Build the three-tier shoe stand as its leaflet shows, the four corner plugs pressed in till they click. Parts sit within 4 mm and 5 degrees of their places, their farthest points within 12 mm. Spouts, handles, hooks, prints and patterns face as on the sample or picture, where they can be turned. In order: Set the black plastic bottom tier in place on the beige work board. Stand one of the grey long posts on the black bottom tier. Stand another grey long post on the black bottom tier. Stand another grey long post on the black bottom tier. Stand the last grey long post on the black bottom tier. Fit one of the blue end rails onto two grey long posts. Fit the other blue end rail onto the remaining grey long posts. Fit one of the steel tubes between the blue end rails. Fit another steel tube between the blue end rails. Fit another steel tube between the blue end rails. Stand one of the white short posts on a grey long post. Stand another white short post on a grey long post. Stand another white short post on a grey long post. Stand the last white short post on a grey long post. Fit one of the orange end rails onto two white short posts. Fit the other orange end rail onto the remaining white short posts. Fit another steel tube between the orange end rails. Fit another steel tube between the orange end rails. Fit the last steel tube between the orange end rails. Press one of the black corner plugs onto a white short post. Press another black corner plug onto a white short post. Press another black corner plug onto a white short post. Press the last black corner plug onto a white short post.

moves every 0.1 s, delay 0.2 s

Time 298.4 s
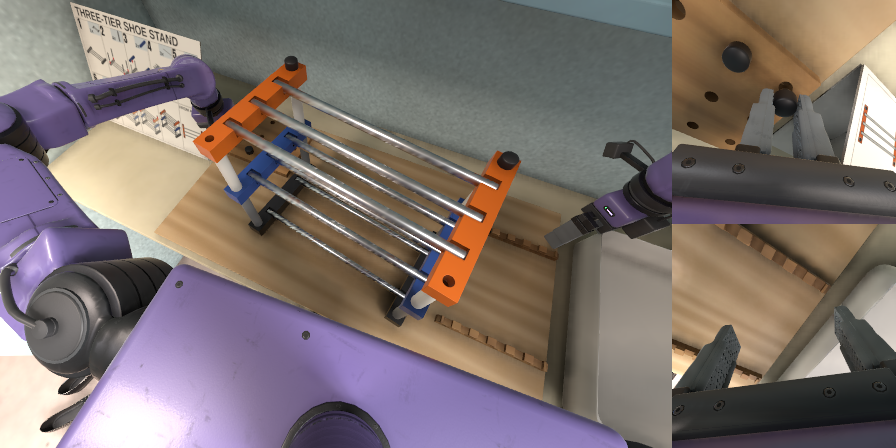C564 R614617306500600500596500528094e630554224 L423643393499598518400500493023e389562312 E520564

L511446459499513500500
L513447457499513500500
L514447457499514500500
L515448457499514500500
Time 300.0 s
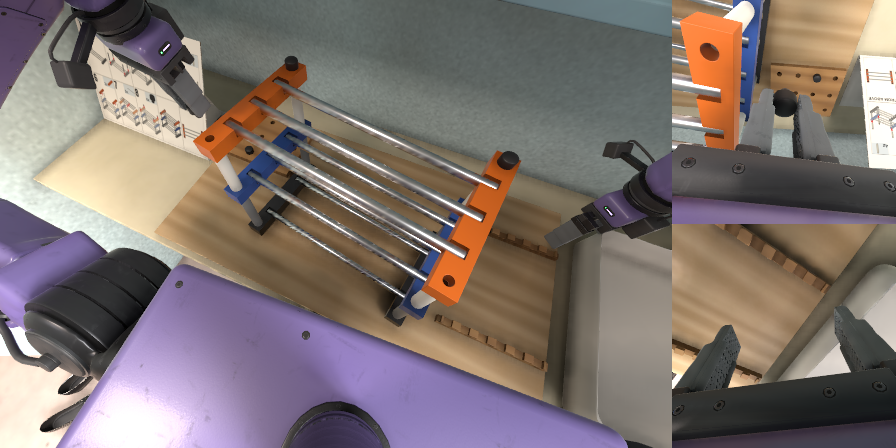C564 R614617306500600500596500528094e630554224 L444573342510598516416500554023e377563295 E520564

L514498473499506500500
L510509482499504500500
L506513490
L502511496
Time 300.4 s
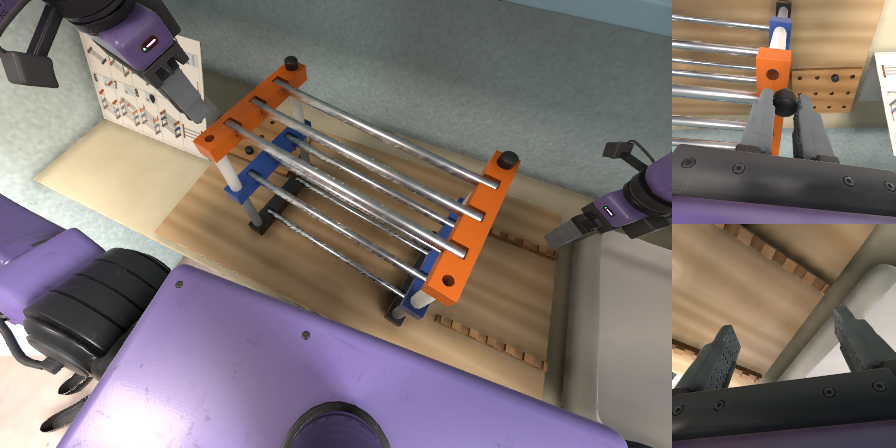C564 R614617306500600500596500528094e630554224 L450566330511598515422500563023e378558296 E520564

hold
L500502499
hold
hold
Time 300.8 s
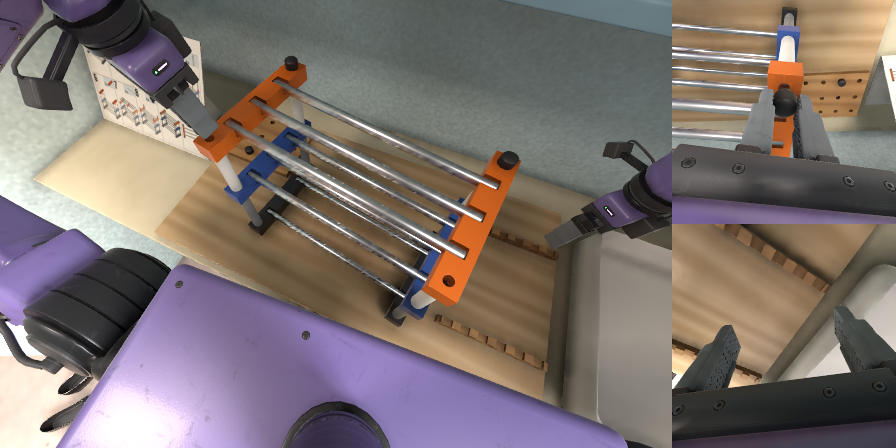C564 R614617306500600500596500528094e630554224 L451569328512598514423500564023e378560295 E520564

L501501500
L501502501
L502504501
L501505501
L501506500
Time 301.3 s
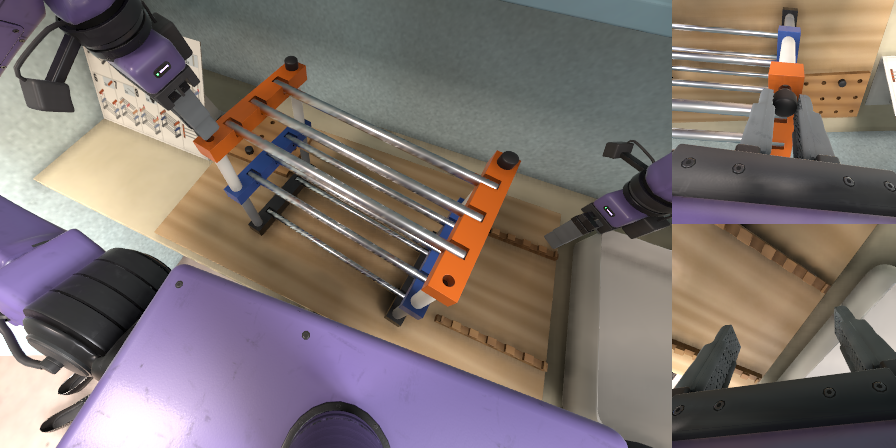C564 R614617306500600500596500528094e630554224 L452570328512598514423500564023e378560296 E520564

L500507500
L500507500
L500507501
L500506501
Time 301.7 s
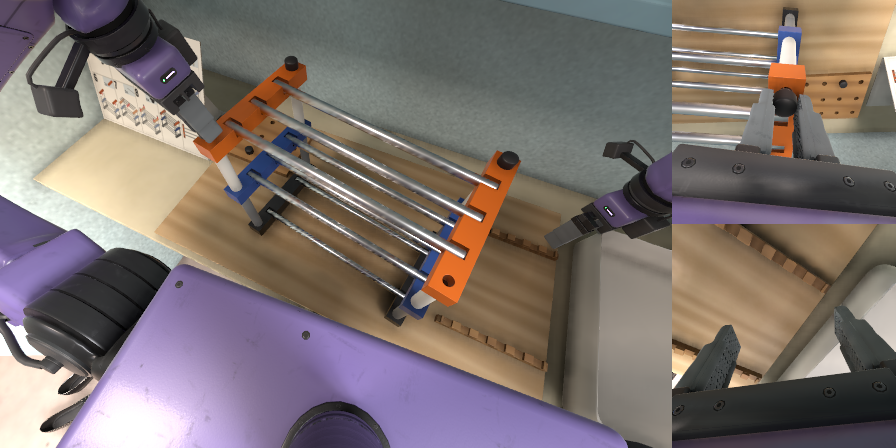C564 R614617306500600500596500528094e630554224 L452572328512598514423500564023e378561295 E520564

L499506502
L499507502
L499508502
L500510502499500500500
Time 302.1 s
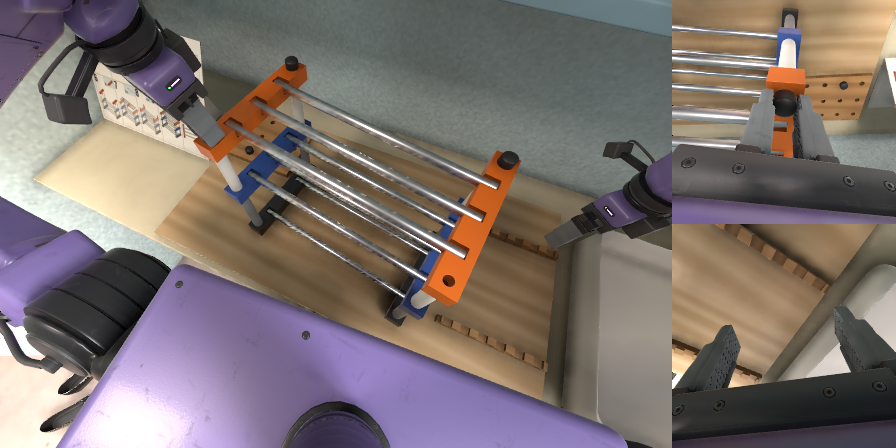C564 R614617306500600500596500528094e630554224 L452574328512598514423500564023e378562295 E520564

L499511503
hold
L500509503
L500507502
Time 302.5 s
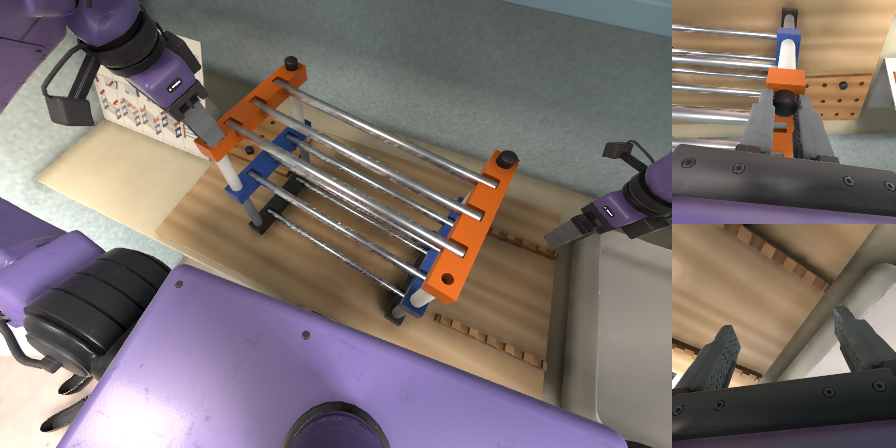C564 R614617307500600500596500528094e630554225 L451574329512598514423500564023e377563296 E520564

L500505502
L500503501
L501501500500500501500
L501500500
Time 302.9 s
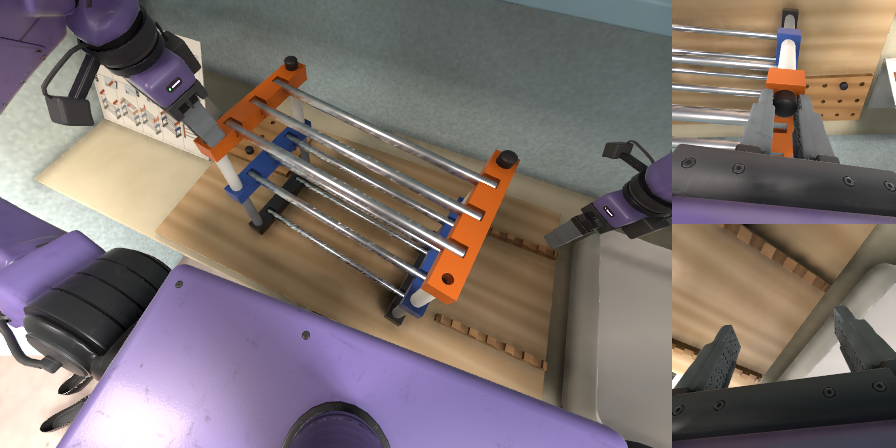C564 R614617306500600500596500528094e630554225 L452574328512598514423500564023e377563295 E520564

hold
hold
hold
L500500500500500500515
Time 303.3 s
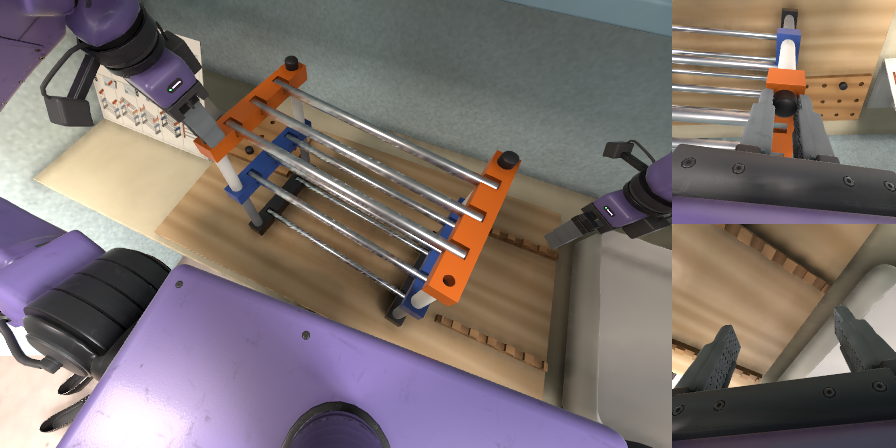C564 R614617306500600500596500528094e630554224 L452574328511598514423500564023e378562295 E520564

hold
hold
L500500500
hold
hold
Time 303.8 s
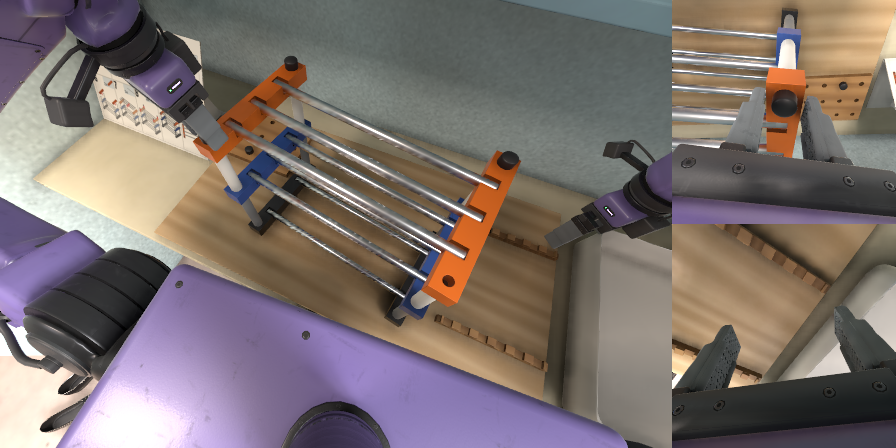C564 R614617306500600500596500528094e630554224 L452574328511598514423500564038e377562295 E520564

L500492500
L500484501
L499477503
L497477507
L494485516500499500500
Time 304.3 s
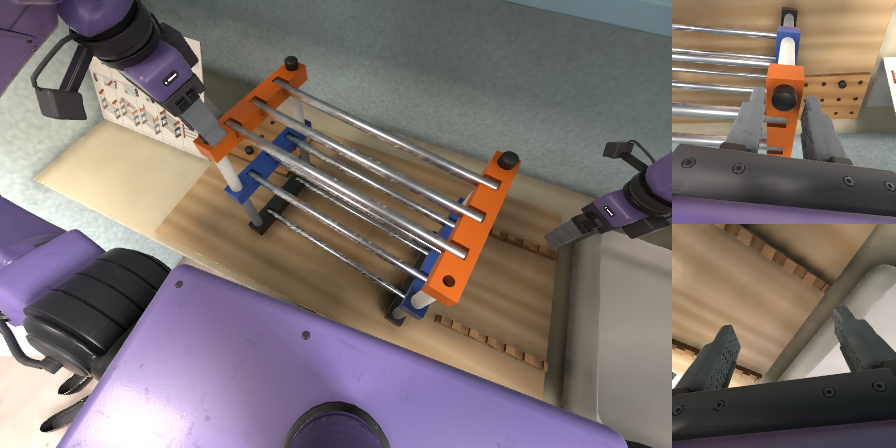C564 R614617306500600500596500528094e630554224 L452570328511598514423500564038e378560296 E520564

L491495526499498501500
L488510538498496501500
L487522549498493501500
L487534554498491501500
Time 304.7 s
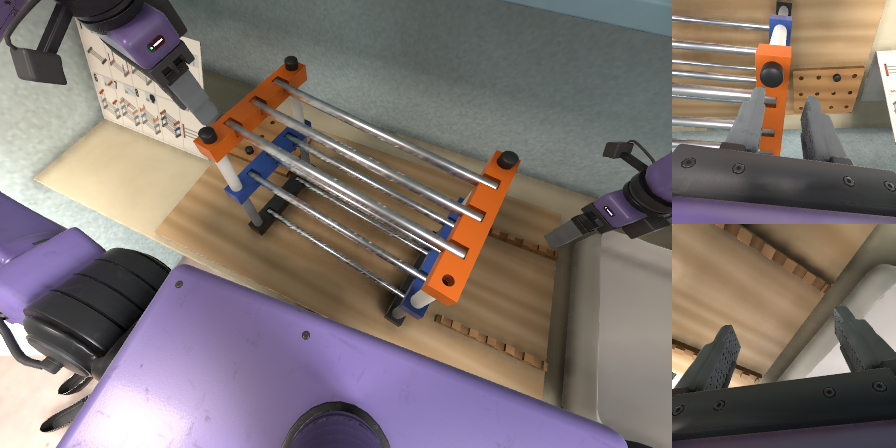C564 R614617306500600500596500528094e630554224 L450567334511599513422500563038e379557297 E520564

L488541556498490502500
L489546554498490502500e505506511
L491549553499490502500
L492552550498490502500
